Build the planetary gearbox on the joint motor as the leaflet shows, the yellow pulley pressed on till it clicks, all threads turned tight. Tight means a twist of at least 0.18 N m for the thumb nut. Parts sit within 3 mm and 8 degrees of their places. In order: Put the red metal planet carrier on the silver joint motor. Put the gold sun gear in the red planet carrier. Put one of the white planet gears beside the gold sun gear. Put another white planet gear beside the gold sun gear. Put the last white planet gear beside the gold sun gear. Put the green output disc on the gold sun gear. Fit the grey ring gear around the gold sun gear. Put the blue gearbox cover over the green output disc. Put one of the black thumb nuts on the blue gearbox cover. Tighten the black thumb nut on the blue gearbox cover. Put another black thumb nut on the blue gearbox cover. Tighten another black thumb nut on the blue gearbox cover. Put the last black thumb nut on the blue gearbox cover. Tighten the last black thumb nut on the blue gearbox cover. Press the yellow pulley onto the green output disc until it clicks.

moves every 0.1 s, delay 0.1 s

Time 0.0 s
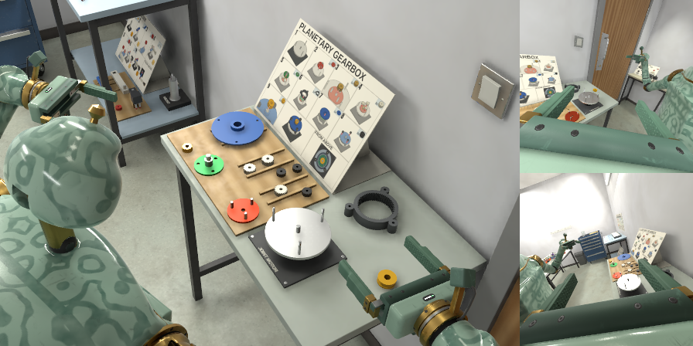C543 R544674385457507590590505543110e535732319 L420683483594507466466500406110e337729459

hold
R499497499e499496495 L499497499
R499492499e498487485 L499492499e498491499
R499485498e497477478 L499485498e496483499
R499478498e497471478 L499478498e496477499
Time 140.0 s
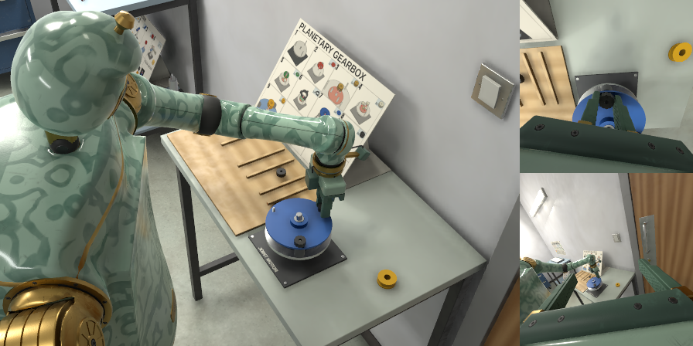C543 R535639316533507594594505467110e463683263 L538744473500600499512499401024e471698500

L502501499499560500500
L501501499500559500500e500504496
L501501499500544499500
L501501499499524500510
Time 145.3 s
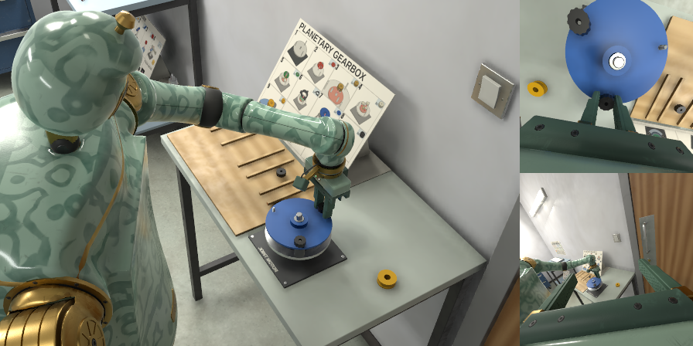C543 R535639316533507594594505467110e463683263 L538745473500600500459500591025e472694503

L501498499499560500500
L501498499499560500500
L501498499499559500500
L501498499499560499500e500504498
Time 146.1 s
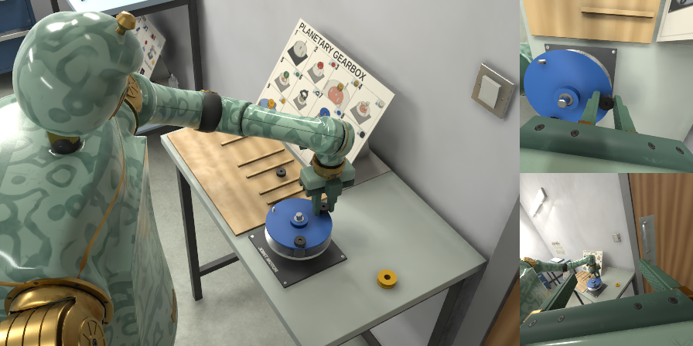C543 R535639316533507594594505467110e463683262 L538745473500600499597500525025e471696502

L501497498499561499500
L500497498499560500500
L500497498499560500500e499503496
L500497499499561499500
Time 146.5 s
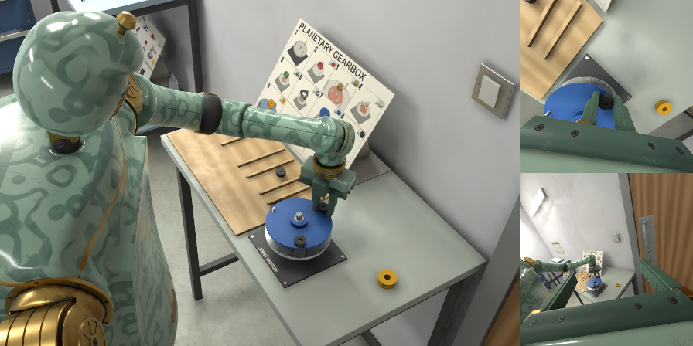C543 R535639316533507594594505467110e463683262 L538745473500600500582500442025e471697501

L500497499500560499500
L500497499500560500500
L500497499499560500500e500503498
L500497499499560500500
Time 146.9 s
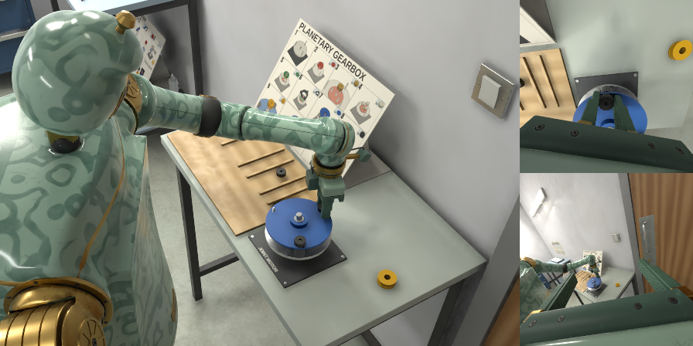C543 R535639316533507594594505467110e463683263 L538745473500600500508500400025e471698500

L500497499500560499500
L500497499500557499500
L500497500500540500500e500502498
L500497500500520500510
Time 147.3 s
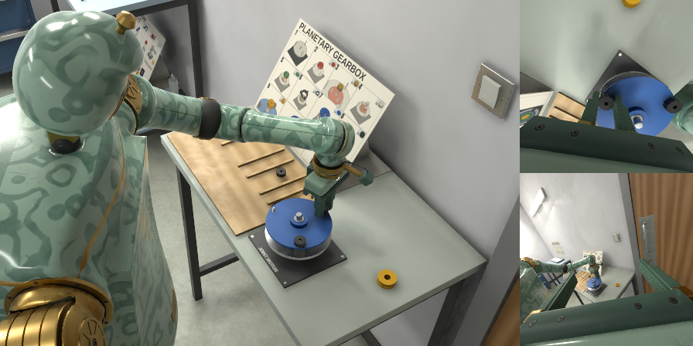C543 R535639316533507594594505467110e463683262 L538745473500600500425500434025e471699499

L500497500500503500509
L499499500500491500500
L499501500500471500500
L499501500500452500500
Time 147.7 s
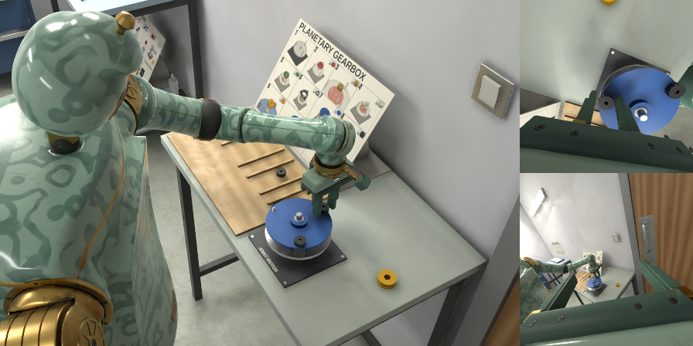C543 R535639316533507594594505467110e463683262 L539744473500600499422500437034e471699499

L500500500500442500500e500499501
L500499500500440500500
L499500500500440500500
L499500501500440500500
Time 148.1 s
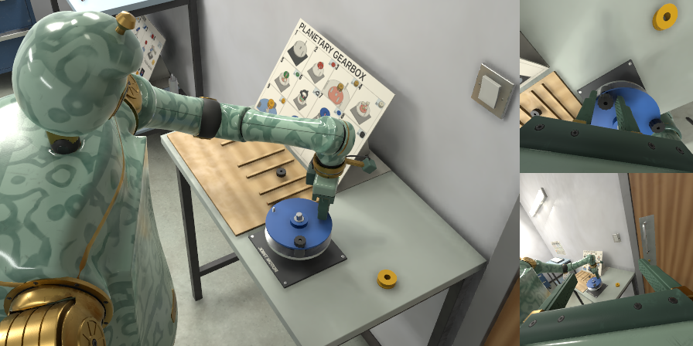C543 R535639316533507594594505467110e463683262 L539745473500600499487499401034e471699499

L500499500500440500500e500499501
L500499500500440500500
L499500500500440500500
L500499500500440500500
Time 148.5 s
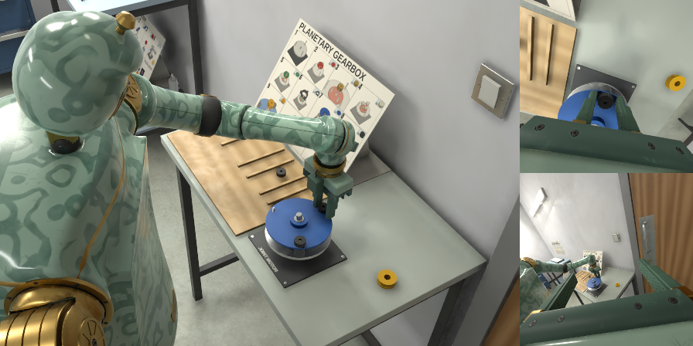C543 R535639316533507594594505467110e463683262 L538745473500600499568499426034e471698500

L500499500500440500500e501498500
L500500500500440501500
L499500500500439501500
L499500500500440500500
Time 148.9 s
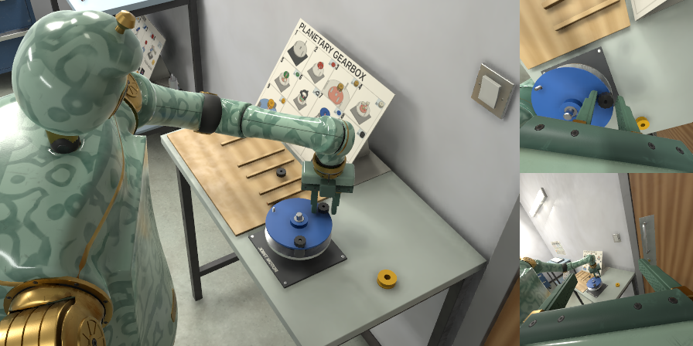C543 R535639316533507594594505467110e463683263 L539745473500600499599500516034e472696501

L499499500500440500500e500499502
L500499500500440500500
L500499500500441500500
L500499500500440500500
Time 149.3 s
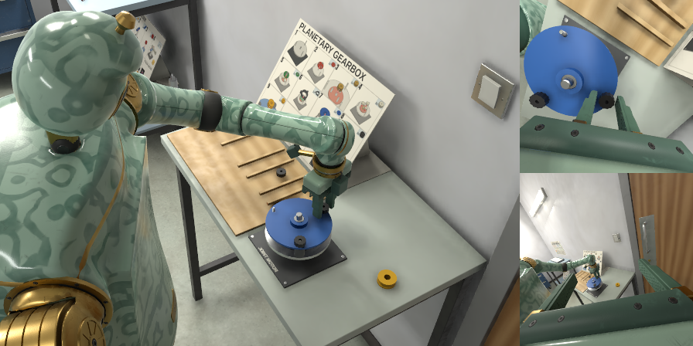C543 R535639316533507594594505467110e463683263 L538745473500600499561500579034e472695502

L499500500500440500500e501499501
L499500500500440500500
L499500499500440500500
L500499500500440500500
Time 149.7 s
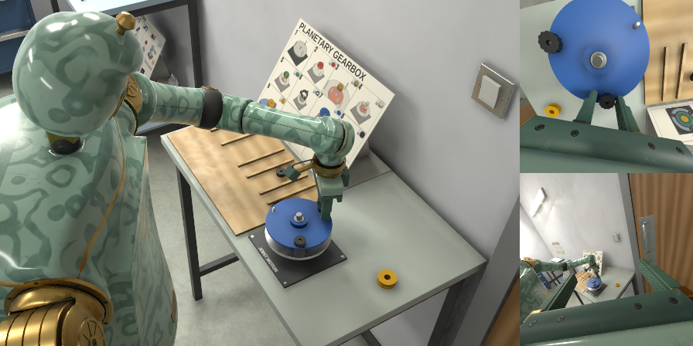C543 R535639316533507594594505467110e463683262 L538745473501600500467501595034e472694503

L500499500499440500500e501498500
L500500500499440500500
L499500500500440500500
L499499500500444500466
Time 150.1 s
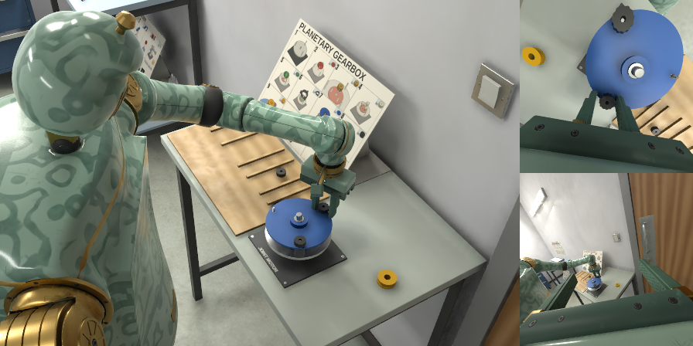C543 R535639316533507594594505467110e463683263 L539745473501600499407501536034e472692504

L500499500500461500500
L500500500500480500500
L500500501500493500500
hold
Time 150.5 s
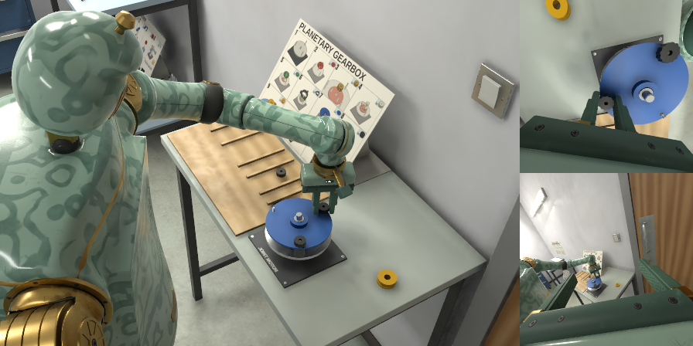C543 R535639316533507594594505467110e463683263 L538744473501600499401501489025e472692504

hold
hold
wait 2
L500500500500504500500
L500500500500510500500
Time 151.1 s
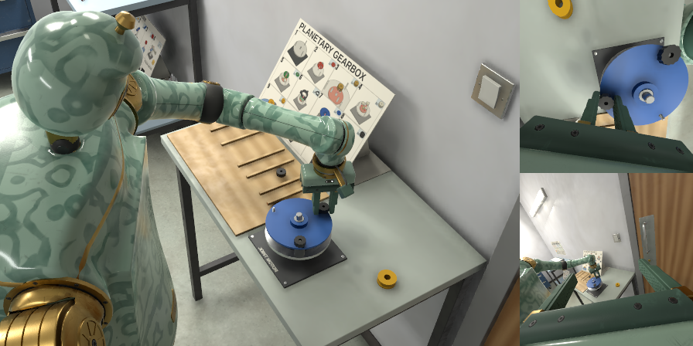C543 R535639316533507594594505467110e463683263 L538744473501600499401500488025e472692504

L500500500500529500500e500504497
L500500501500548500500
L500500501500559500500
L501500501500560500500
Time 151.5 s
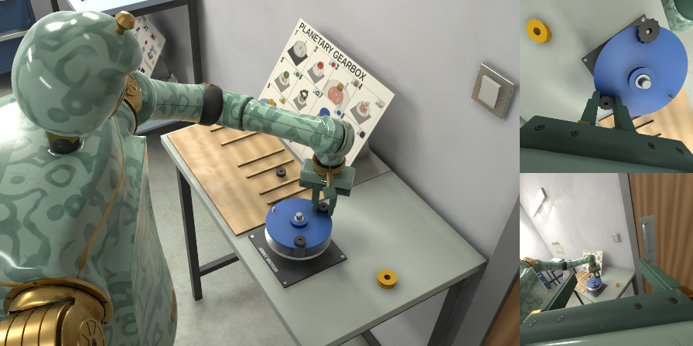C543 R535639316533507594594505467110e463683263 L538744473500600499407501537025e472693504

L501500500500560500500e499504497
L501500500500561500500
L501500500500560500500
L502499500500560500500
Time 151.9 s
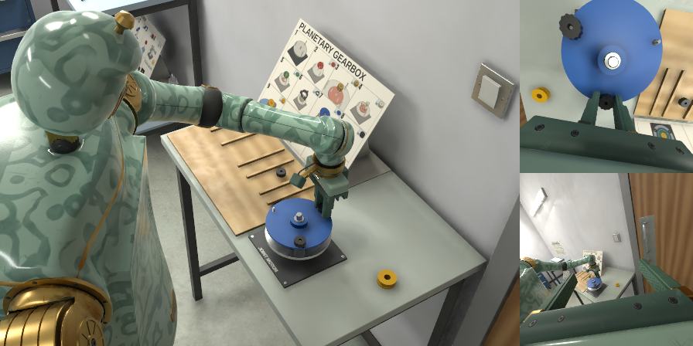C543 R535639316533507594594505467110e463683263 L538745473500600499469501595025e472694503

L502499499499560500500e500505496
L502499499499561499500
L502499499499560499500
L502499498499561499500
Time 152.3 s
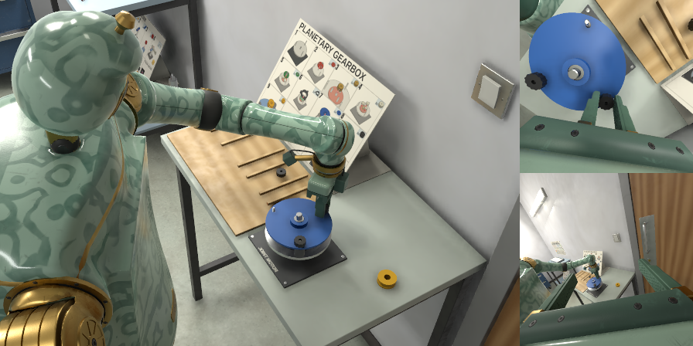C543 R535639316533507594594505467110e463683263 L538745474500600499552501585025e472695502

L502499498499561499500
L501499498499561500500e499505496
L501499498499561500500
L501499498499560500500
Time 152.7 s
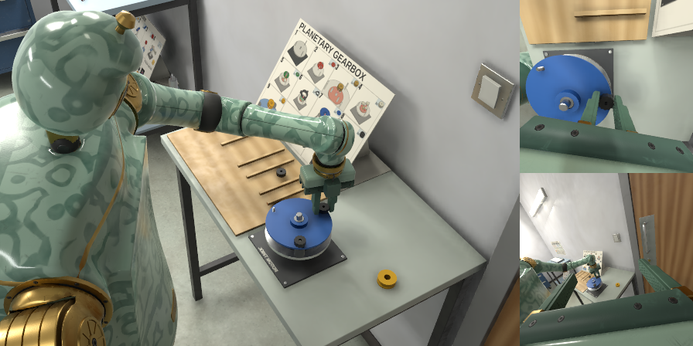C543 R535639316533507594594505467110e463683263 L538745474500600500599500515025e471696502

L501499497499560500500
L500499497499561500500
L500499498499560500500e499504496
L500499498499561500500
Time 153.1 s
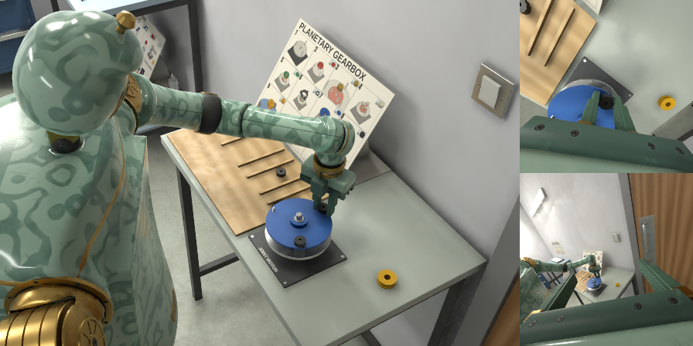C543 R536639316533507594594505467110e463683263 L538745474500600500576500434025e471697501

L500499498499561500500
L499499498499560500500
L499499498499561500500e499504497
L499499499499560500500
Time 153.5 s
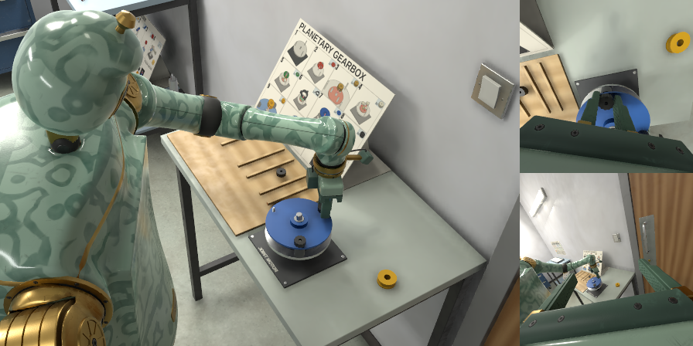C543 R536639316533507594594505467110e463683263 L539745473500600500498500400025e471698500

L499499499499560500500
L499499500499556500500
L500499500500539500500e500503498
L500499500500519500510
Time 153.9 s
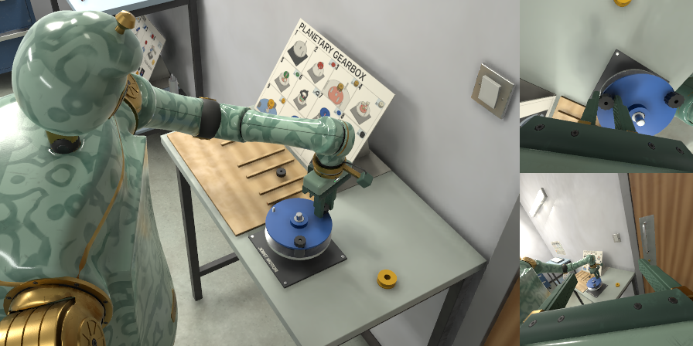C543 R535639316533507594594505467110e463683263 L538745473501600499425500434025e471699499

L500499500500504500509
L500499500500492500500
L499499500500471500500
L499499500500451500500
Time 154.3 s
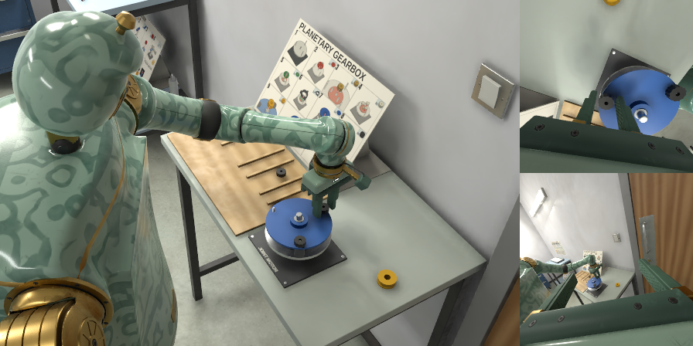C543 R535639316533507594594505467110e463683262 L539745473501600499426500433034e471699499

L500500500500442500500e500499501
L500500500500440500500
L499500500500440500500
L499499501500440500500
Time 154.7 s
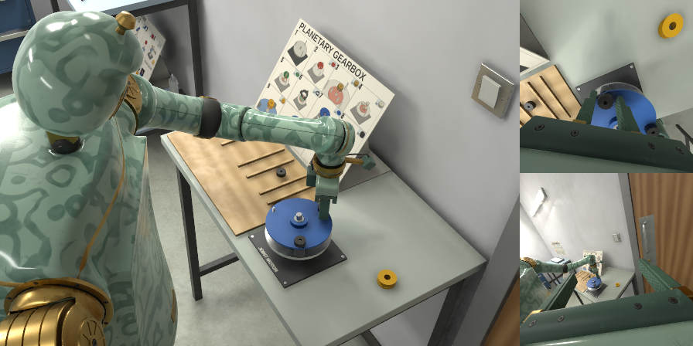C543 R535639316533507594594505467110e463683262 L539745473500600499500499400034e471699499

L500499500500440500500e500499501
L500499500500440500500
L500500500500440500500
L500500500500440500500
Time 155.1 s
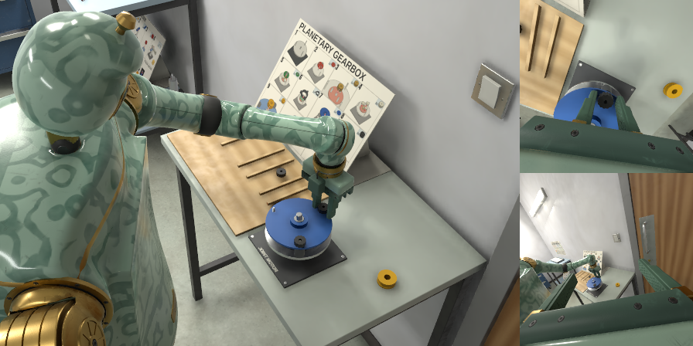C543 R535639316533507594594505467110e463683262 L539744473501600499583499444034e471697501

L499500500500440500500e500499500
L499500500500440500500
L499500500500440500500
L500499500500441501500
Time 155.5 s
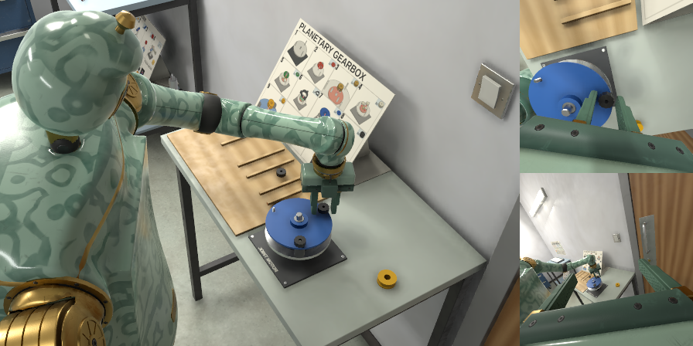C543 R535639316533507594594505467110e463683263 L538745473501600499599499517034e471696501

L500499500500441501500
L500499500500440500500e500499501
L499500500500439500500
L499500500500439500500
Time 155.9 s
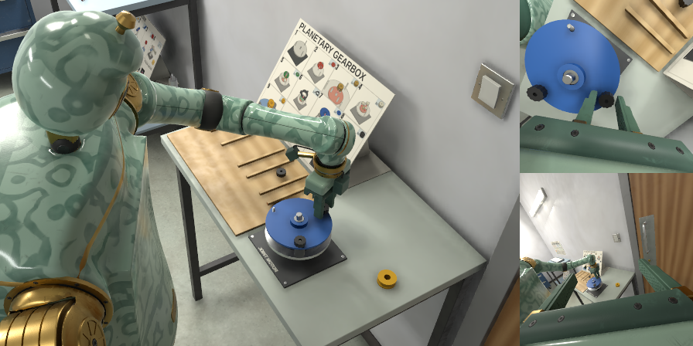C543 R535639316533507594594505467110e463683263 L538744473500600499551500586034e472695502

L500499500500440500500
L500500500500440500500e500499501
L499500500500440500500
L499500500500440500500
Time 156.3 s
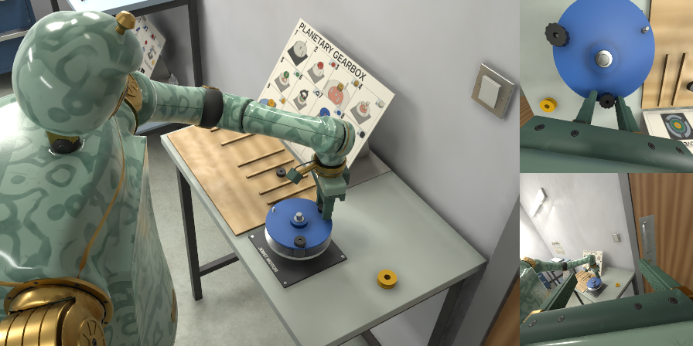C543 R535639316533507594594505467110e463683263 L539745473500600499467501594034e472694503

L500499500500440500500
L500499500500440500500e501499501
L499500500500440500500
L499500500500443500466
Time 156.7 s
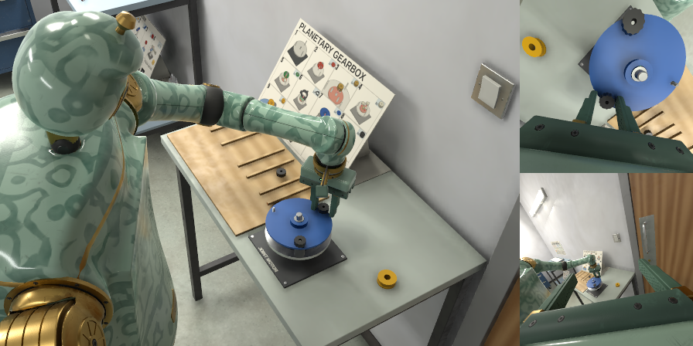C543 R535639316533507594594505467110e463683262 L538745473500600499406500535034e472693504

L500499500500461500500
L500499500500480500500
L500499500500493500500
L500499500500498500500
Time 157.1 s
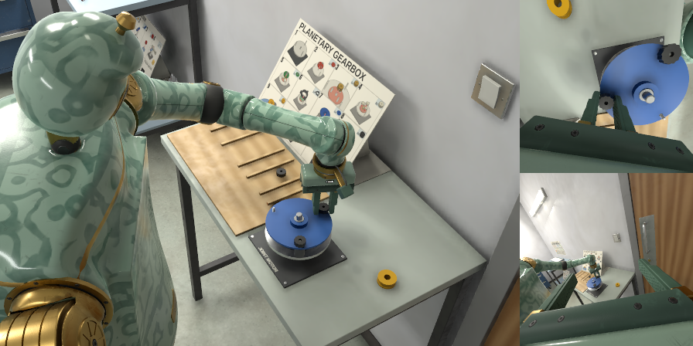C543 R535639316533507594594505467110e463683262 L538745473500600499401500487024e472692504

hold
hold
L500499500500504500500
L500499500500511500500
L500499500500529500500
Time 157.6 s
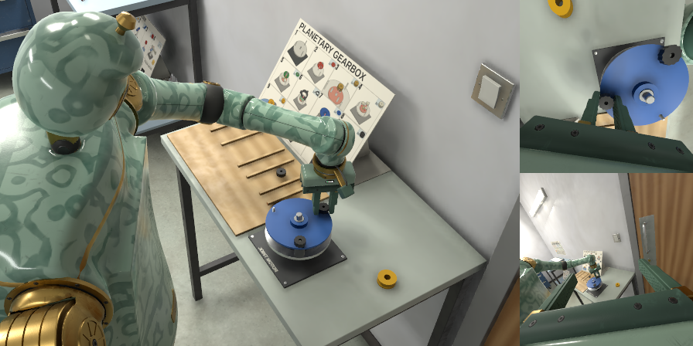C543 R535639316533507594594505467110e463683262 L538745473500600499401500489024e472692504

L500499500500548500500e499504497
L500499500500558500500
L501499500500560500500
L501499500499560500500
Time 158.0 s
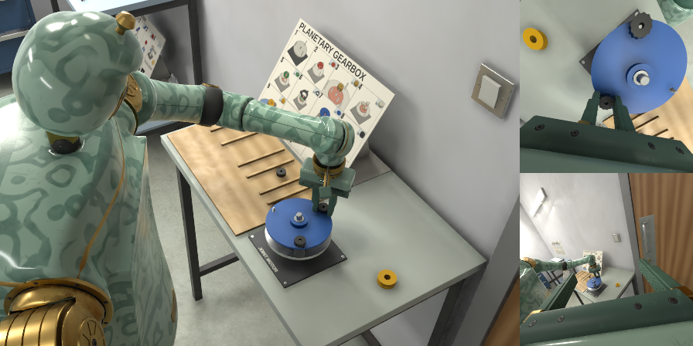C543 R535639316533507594594505467110e463683262 L538745473500600499411500546024e472693504

L501499500499560500500e499504497
L501499500500560500500
L501499500500560499500
L501499499499560499500
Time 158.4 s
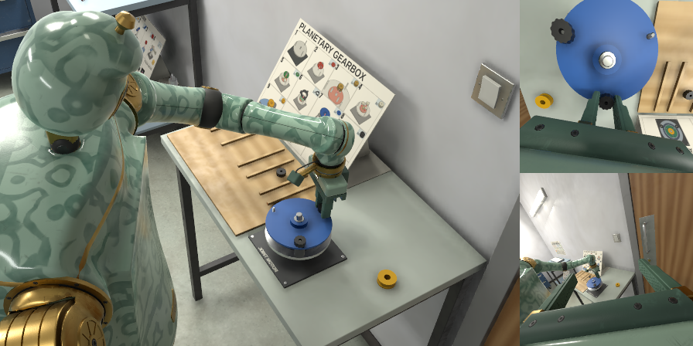C543 R535639316533507594594505467110e463683263 L538745473500600499489501599024e472694503

L502499499499560500500e500504497
L502499499499561500500
L501498499499561499500
L501498498499560499500
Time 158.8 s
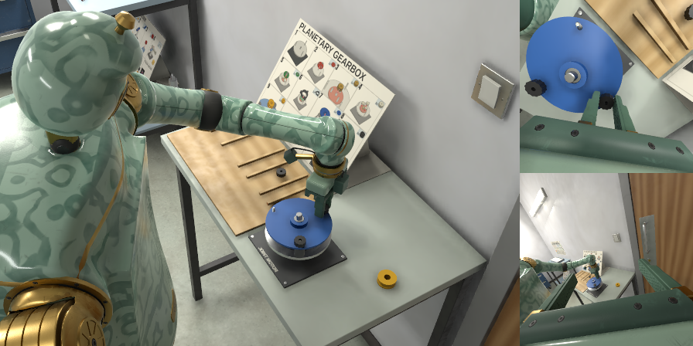C543 R535639316533507594594505467110e463683263 L538745473500600500561500580024e472695502

L501498498499560500500e499504496
L501498498499560500500
L501498498499560500500
L501498498499561500500
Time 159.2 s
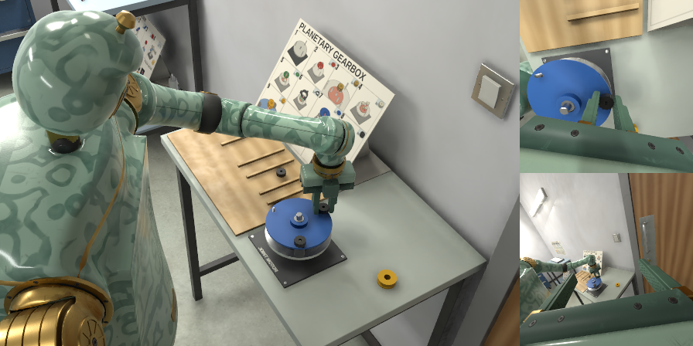C543 R535639316533507594594505467110e463683263 L538745474500600500600500505024e471697501

L500498498499560500500
L500498498499560500500e500504497
L500498498499560500500
L500498498499560500500
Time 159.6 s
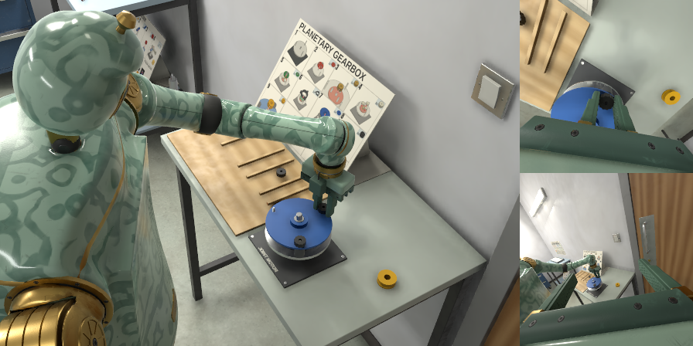C543 R536639316533507594594505467110e463683263 L538745473500600500568500426024e471697500

L500498498499560500500
L500498499499560500500e499503497
L500498499499560500500
L500498499499560500500
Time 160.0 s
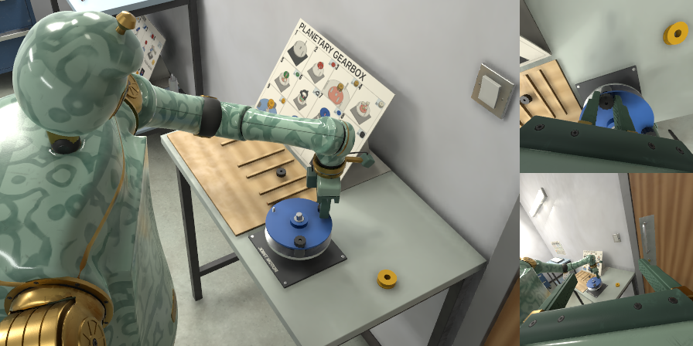C543 R535639316533507594594505467110e463683262 L538745473500600500477500403024e471699499

L500498500499557500500
L500498500499540500500e499503498
L500498500500519500510
L500498500500503500500
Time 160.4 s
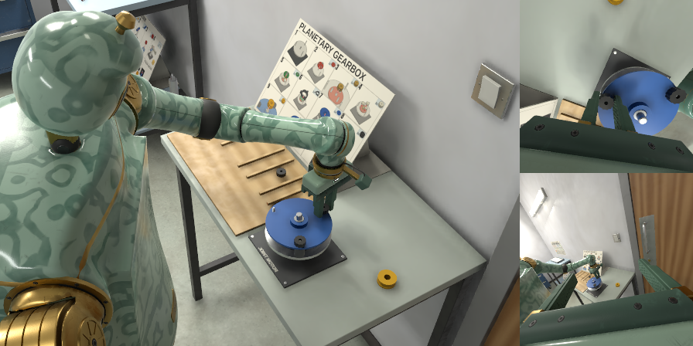C543 R535639316533507594594505467110e463683262 L538745473500600499423500437024e471699499

L500498500500492500500
L499500500500472500500
L499500500500453500500
L499500500500443500500
